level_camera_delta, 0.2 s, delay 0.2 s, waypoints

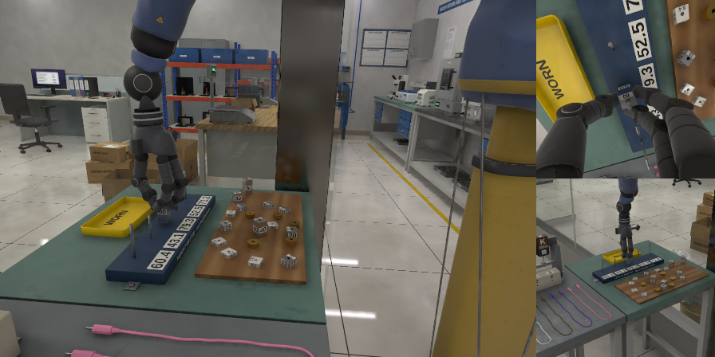R -240 292 709, 7 100 -2, 91 -7 -41, 8, tips 0 -19 176, 15 19 178, -15 4 176. Base. Camera 373, 1 31 95, 100 -3 0

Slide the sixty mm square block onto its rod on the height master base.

R500505500500500500493t500511495i500483493m500497498 B500500501
